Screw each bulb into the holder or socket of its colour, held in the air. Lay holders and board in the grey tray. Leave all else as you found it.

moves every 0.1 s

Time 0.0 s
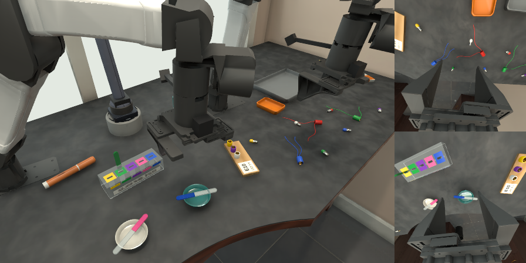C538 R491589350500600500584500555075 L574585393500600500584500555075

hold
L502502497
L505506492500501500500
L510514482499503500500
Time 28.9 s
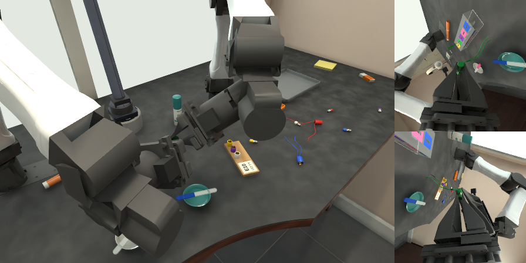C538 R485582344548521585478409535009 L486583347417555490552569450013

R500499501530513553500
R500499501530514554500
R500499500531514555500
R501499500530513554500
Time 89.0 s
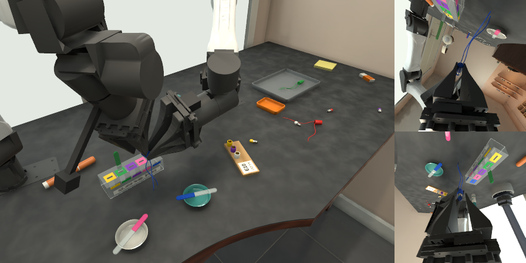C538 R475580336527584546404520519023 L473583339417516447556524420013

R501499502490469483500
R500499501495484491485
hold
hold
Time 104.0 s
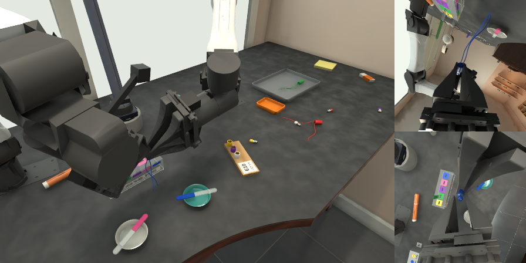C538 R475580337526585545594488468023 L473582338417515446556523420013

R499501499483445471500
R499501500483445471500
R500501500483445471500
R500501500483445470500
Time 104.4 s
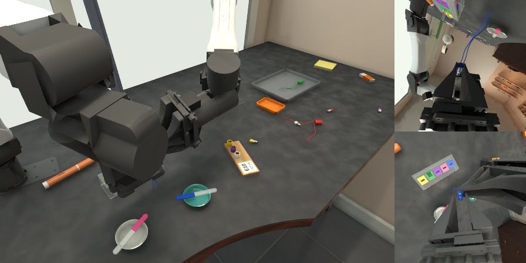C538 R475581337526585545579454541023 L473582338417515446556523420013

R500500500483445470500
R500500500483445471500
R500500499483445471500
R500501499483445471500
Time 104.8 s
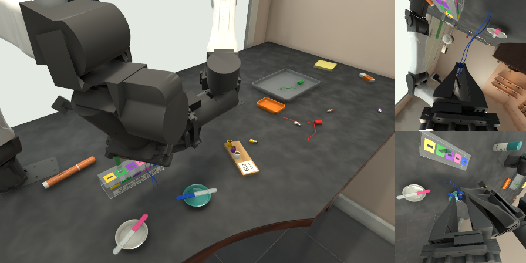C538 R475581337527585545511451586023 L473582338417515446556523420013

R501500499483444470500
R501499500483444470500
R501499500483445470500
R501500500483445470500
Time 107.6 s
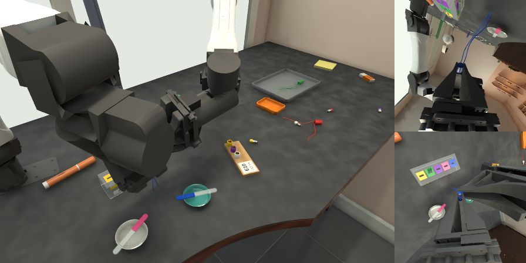C538 R475581337526585545583456535009 L473582338417515446556523420013

R500499500517556530500
R500499500517556530500
R500499500517556530500
R500499500518557530500
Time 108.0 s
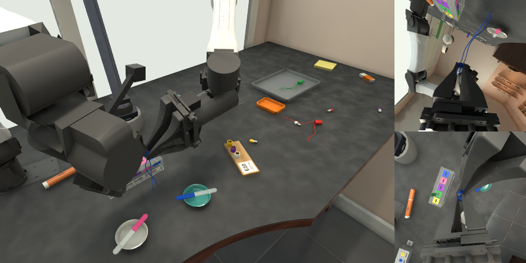C538 R475581337526586545592493461009 L473582338417515447556523420013

R500499500517553528500
R500499500511535519500
R499500499505517509500
hold
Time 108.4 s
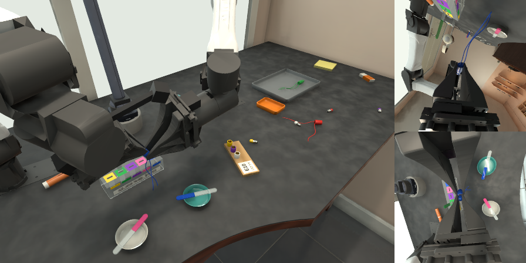C538 R476581337526585545560523423009 L473582338417515447556523420013

R499500500
hold
hold
R499500500500500501514
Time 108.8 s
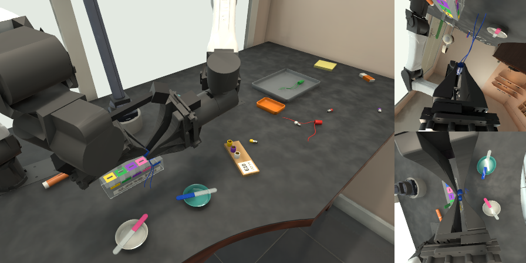C538 R476581337526585545559523423009 L473582338417515446556523420013

hold
hold
hold
hold
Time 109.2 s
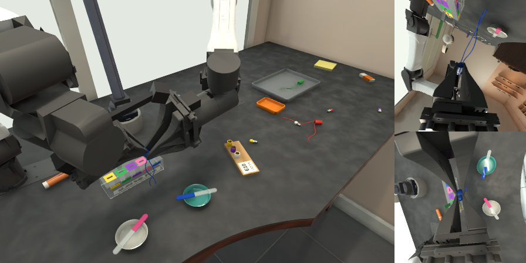C538 R476580337526585545559523423022 L473582338417515446556523420013

hold
R500500500497491495500
R500500500492473485500
R499501500487456477500
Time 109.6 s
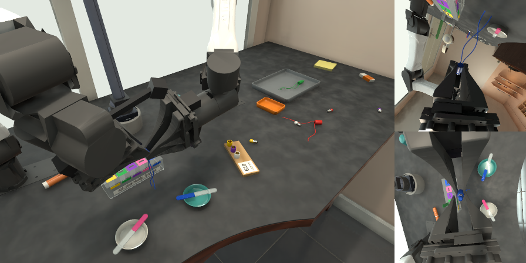C538 R476580337526585545571515431023 L473582338417515446556523420013

R499501500484448472500
R499501500483446471500
R499501500483445471500
R499501500483445471500
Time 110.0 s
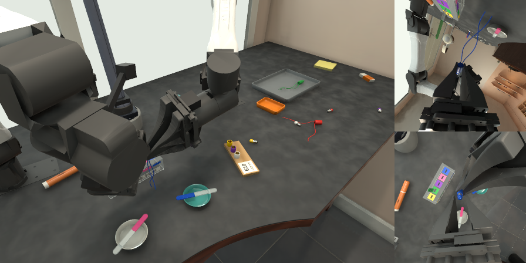C538 R475581337526585545596473494023 L473582338417515446556523420013

R499501500483445471500
R499501499483445471500
R500501500483445471500
R500500500483445470500
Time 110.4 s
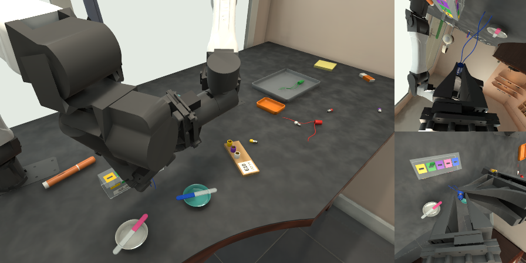C538 R475581337527585545558448563023 L473582338417515446556523420013

R500500500483445470500
R501500499483445471500
R501500499483446471500
R501500499483445470500
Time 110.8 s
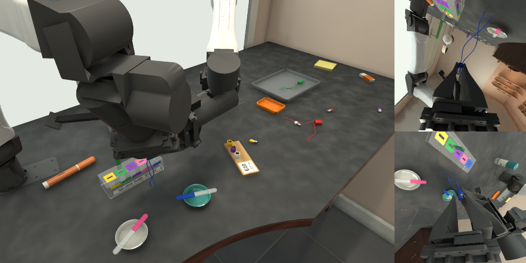C538 R475581337527585546482458589023 L473582338417515447556523420013

R500499500483445470500
R501499500483445470500
R501499499482444469500
R501499499482445470500
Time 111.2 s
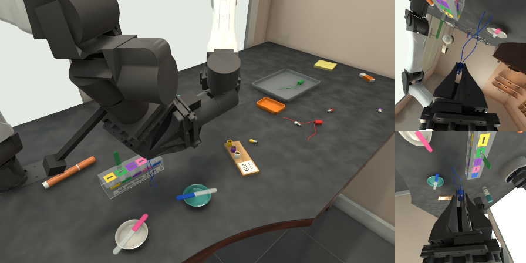C538 R476581337527584546417496555023 L473582338417515447556523420013

R501499500483445470500
R501499500485452474500
R501500501490467482500
R501500500494482490485
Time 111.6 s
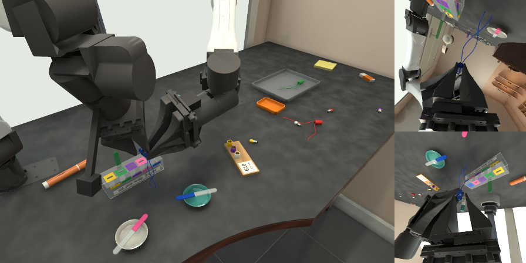C538 R476580337526585546405532495023 L473582338417515446556523420013

R500500500
hold
hold
R499500500503509505500
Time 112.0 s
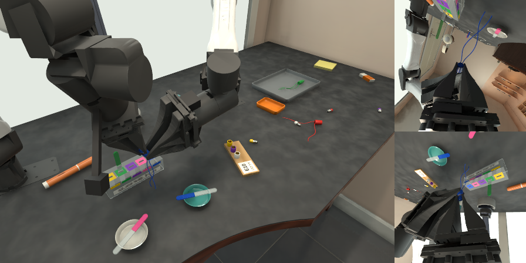C538 R476580337527585546407535489009 L473582338417515447556523420013

R499500500509528515497
R499501499514546525500
R498501499517554530500
R498501499517556531500
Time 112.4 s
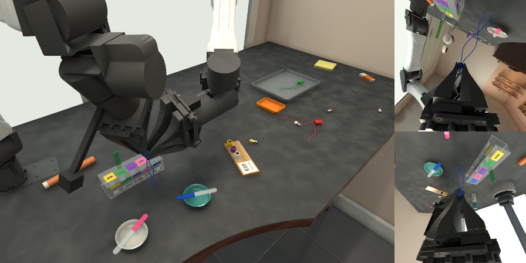C538 R476581337527584547408508539009 L473582338417515447556523420013

R498501500517556531500
R498500501517556531500
R498500501517556531500
R498500500518556531500
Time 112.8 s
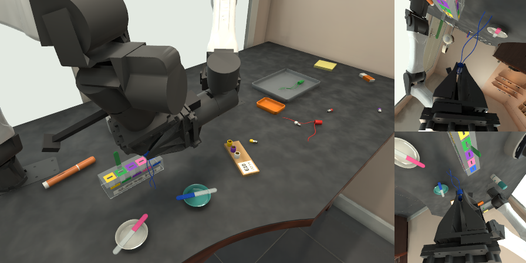C538 R476581337527585545463466586009 L473582338417515447556523420013

R499500500518556531500
R499500501518556531500
R499499501517556531500
R499499500517556531500
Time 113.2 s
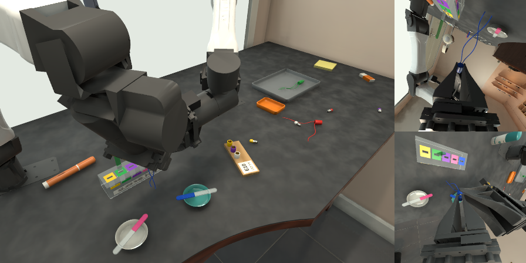C538 R475581337527585545543447573009 L473582338417515447556523420013

R499499500518556531500
R499499500518557531500
R500500500518557531500
R500500500518557531500
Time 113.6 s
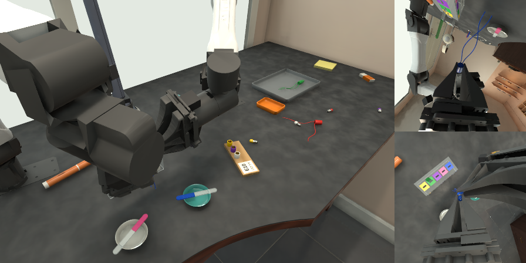C538 R475581337526585545594466509009 L473582338417515446556523420013

R500499500517556530500
R500499500517556530500
R501499500518557530500
R500500500515548526504
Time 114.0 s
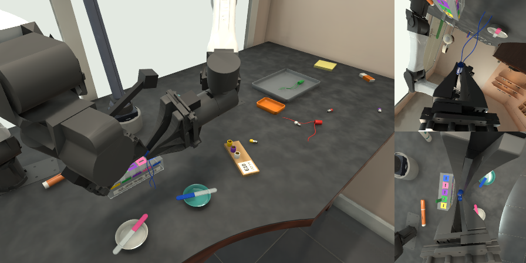C538 R476581337526585545579508439009 L473582338417515447555523420013

R500500499509529516500 L500502501501500500500
R500500499504512506500
hold
hold
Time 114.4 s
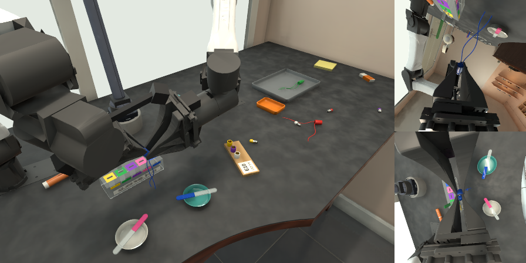C538 R475581337526585546560523423009 L473582338417515447555523420013

hold
hold
R501500500500501500514
hold
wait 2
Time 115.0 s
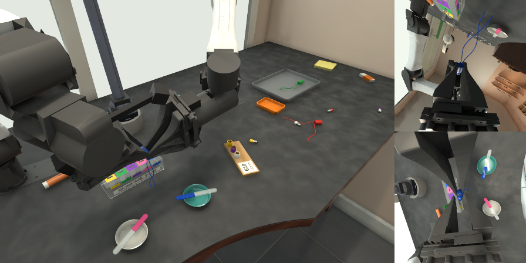C538 R476581337526585545560523423023 L473582338417515447555523420013

R500498499500499500500
R499494497499497498500
R498491495498494497500
R497490494498493496500
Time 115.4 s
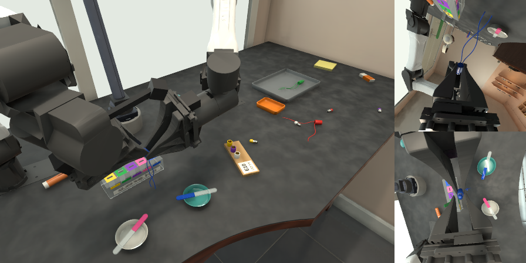C538 R475579336526585545563521425023 L473582338417515447555523420013

R498492495498493496500
hold
hold
R500499500
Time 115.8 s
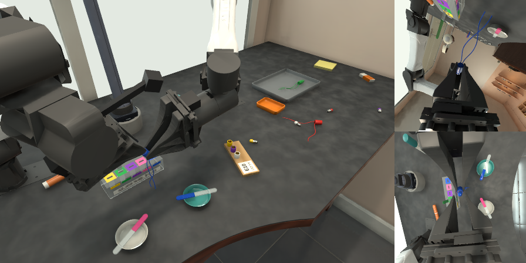C538 R475577335526585545568517429023 L473582338417515447555523420013

hold
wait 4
R498492496 L503495501502498500500
R496485492 L510489503503495500500
R496487493 L526486508506485499500
